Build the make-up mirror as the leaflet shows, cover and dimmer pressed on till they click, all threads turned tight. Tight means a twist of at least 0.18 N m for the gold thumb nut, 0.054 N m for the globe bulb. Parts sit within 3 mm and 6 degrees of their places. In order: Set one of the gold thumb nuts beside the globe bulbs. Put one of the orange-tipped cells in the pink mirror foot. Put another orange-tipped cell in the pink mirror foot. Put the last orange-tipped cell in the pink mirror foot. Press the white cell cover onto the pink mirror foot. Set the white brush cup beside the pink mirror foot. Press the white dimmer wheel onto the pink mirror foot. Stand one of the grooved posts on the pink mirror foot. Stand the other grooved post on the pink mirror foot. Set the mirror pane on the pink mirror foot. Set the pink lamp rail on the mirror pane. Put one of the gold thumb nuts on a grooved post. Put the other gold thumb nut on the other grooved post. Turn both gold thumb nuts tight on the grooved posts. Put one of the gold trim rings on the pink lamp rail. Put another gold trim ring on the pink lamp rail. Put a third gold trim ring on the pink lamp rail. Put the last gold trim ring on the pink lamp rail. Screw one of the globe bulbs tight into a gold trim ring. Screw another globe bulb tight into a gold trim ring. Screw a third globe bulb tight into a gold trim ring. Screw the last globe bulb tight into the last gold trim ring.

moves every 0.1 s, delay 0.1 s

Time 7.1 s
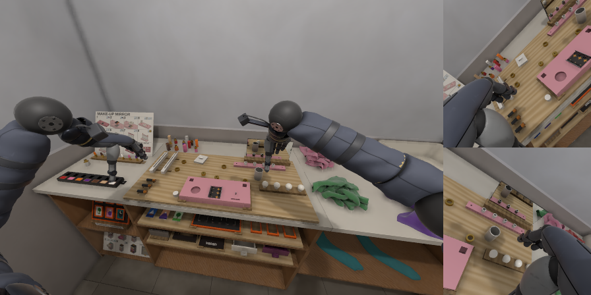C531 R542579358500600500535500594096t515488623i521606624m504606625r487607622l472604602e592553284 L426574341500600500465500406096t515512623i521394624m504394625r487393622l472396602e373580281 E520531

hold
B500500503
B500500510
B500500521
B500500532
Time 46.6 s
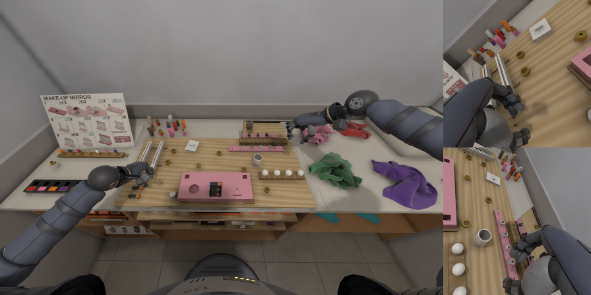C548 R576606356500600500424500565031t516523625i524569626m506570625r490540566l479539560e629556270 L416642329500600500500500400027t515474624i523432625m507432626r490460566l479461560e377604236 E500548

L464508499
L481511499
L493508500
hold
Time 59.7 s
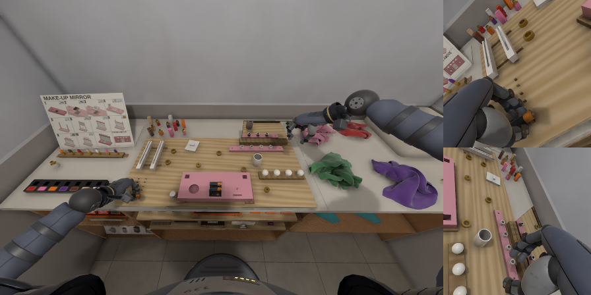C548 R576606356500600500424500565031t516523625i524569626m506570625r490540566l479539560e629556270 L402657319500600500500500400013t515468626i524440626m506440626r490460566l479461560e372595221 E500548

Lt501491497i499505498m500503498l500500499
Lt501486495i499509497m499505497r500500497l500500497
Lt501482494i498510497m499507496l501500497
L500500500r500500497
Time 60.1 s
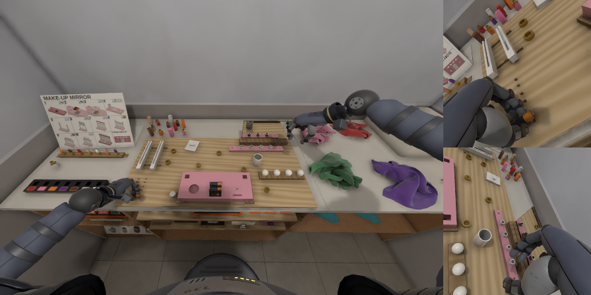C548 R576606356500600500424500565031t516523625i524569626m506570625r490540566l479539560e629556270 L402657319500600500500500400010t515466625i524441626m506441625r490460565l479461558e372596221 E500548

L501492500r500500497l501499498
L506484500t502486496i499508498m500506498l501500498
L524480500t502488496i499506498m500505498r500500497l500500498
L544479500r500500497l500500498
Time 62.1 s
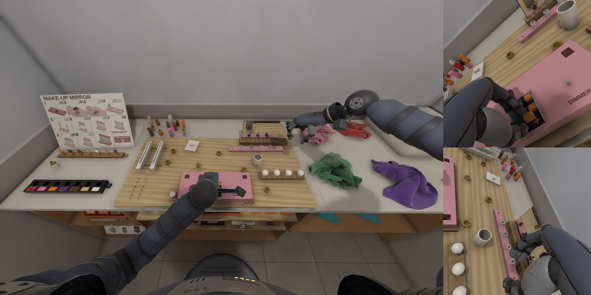C548 R576606356500600500424500565031t516523625i524569626m506570625r490540566l479539560e628556270 L492644317500600500499500400010t515466625i523442626m506441625r490457556l478458551e430632255 E500548

hold
hold
hold
L500505500500499502500
L500510500500498503500
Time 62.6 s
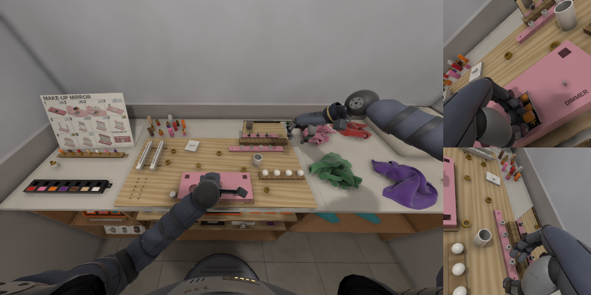C548 R576606356500600500424500565031t516523625i524569626m506570625r490540566l479539560e629556270 L493645317501600500499500400010t515466625i523442626m506441625r490457556l478458551e430632255 E500548

L500509499
L500505500
L499503500
L499503500
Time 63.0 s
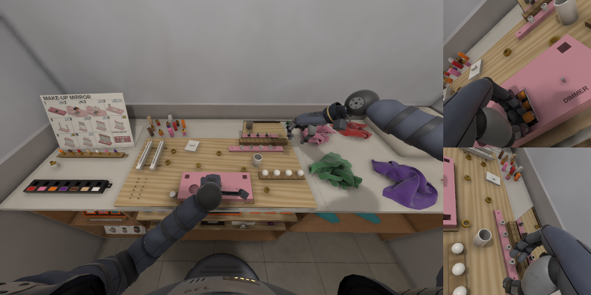C548 R576606356500600500424500565031t516523625i524569626m506570625r490540566l479539560e629556270 L492648317498600500501500400010t515466625i523442626m506441625r490457556l478458551e431633254 E500548

Lt502485496i499507498m500506498
Lt502484495i499508497m500506497
Lt502483494
L500503500
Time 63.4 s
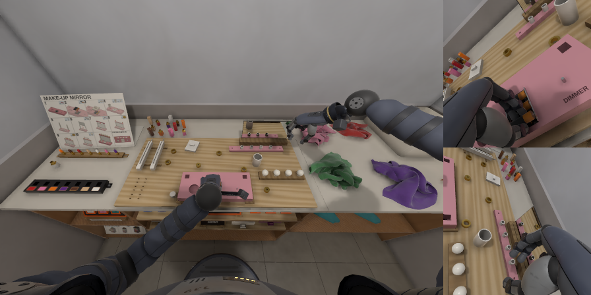C548 R576606356500600500424500565031t516523625i524569626m506570625r490540566l479539560e629556270 L492648318498600500501500400009t515466625i524442626m506442625r490457556l478458551e430633254 E500548

Lt501487496i499506498m500505498
Lt500496499i500502500m500502500
Lt500501500i500499500m500499500
L500501500t500502500i500497500m500497500
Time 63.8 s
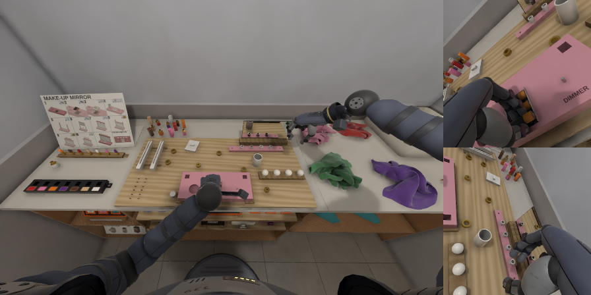C548 R576606356500600500424500565031t516523625i524569626m506570625r490540566l479539560e629556270 L492648318498600501501501400010t515467625i524442626m507442625r490457556l478458551e430633254 E500548

L500500500t500502500i500496500m500496500
L500496500t500503500i500495501m500495501
L499492500i500495501m500495501
L500491500i500496500m500498500
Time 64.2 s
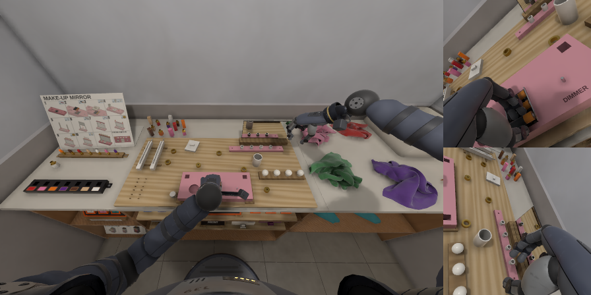C548 R576606356500600500424500565031t516523625i524569626m506570625r490540566l479539560e629556270 L492647317498600500501500400018t514471625i524438626m507437625r490457556l478458551e431633254 E500548

L500492500i500499500r500501502l500501501
Lt501499499m500501500r500502506l501502505
Lr500501504l500502504
L500500500r500501503l501501506
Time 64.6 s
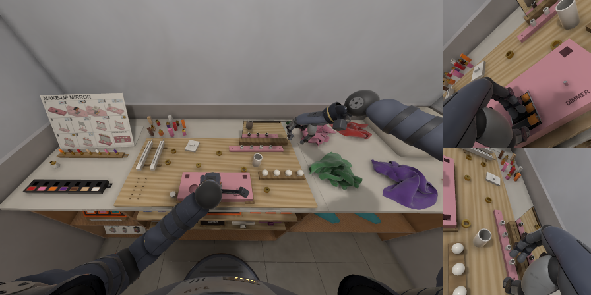C548 R576606356500600500424500565031t516523625i524569626m506570625r490540566l479539560e629556270 L492645317498600500501500400019t515471625i524436626m507437625r490459560l478460554e432632255 E500548

Li500500499r500500502
Lt500496500i500506499m500503500r500501505l501501504
Lm500504500
Lt500496500m500504500l500500501
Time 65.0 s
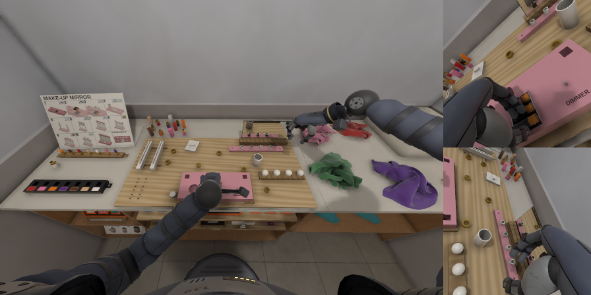C548 R576606356500600500424500565031t516523625i524569626m506570625r490540566l479539560e629556270 L492645317498600500501500400017t515469624i524438625m507438625r490459563l479461559e432632255 E500548

Lt500496500i500504500m500504500
Lt500496500i500504500m500504500
L500502500t500496500i500504500m500505500
L500504500t500496500i500505500m500505500
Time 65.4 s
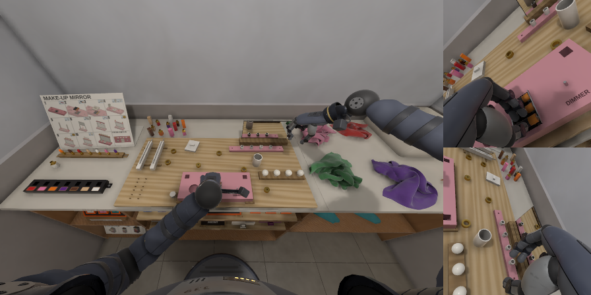C548 R576606356500600500424500565031t516523625i524569626m506570625r490540566l479539560e629556270 L492645317498600500501500400006t515464624i524444625m507443625r490460566l478461560e432632255 E500548

L499506500t500496500i500504500m500505500
L499507500t500496500
L500509499t500498500m500501500
L500512499t500493498i499503499m499504498r500500499l500500499
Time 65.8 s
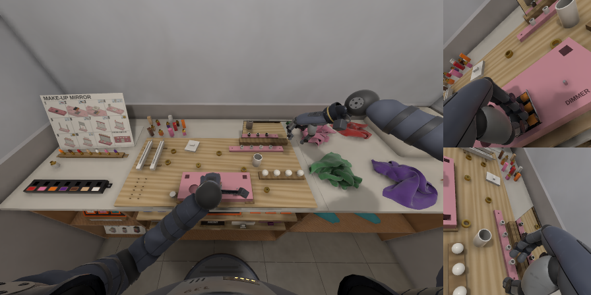C548 R576606356500600500424500565031t516523625i524569626m506570625r490540566l479539560e629556270 L492646318498600501501501400000t515460625i524449625m507447626r490460566l478461560e431633254 E500548

L499512500
L499512500r500500498l501500498
L499511499
L499510499499500501500
